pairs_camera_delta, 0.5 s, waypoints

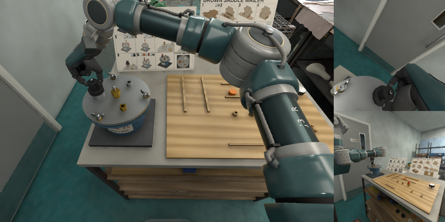R -234 -89 484, 1 61 79, -100 1 1, 14, tips 14 26 124, 15 66 125, 7 44 71, -10 40 63, -21 39 57. Base. Head 0 52. Camera 541, 0 -62 -79

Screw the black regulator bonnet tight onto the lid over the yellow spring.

position x=+0 y=-1 z=+0 rotation rx=+0.2 ry=+31.4 rz=+40.6 grip=-14 thumb thumb_x=+4 thumb_y=+24 thumb_z=-7 index index_x=+4 index_y=-24 index_z=-9 middle middle_x=+0 middle_y=+0 middle_z=-5 ring ring_x=+0 ring_y=+0 ring_z=-5 little little_x=+0 little_y=+1 little_z=-3 | base forward=+0 left=+0 turn_left=+0.0
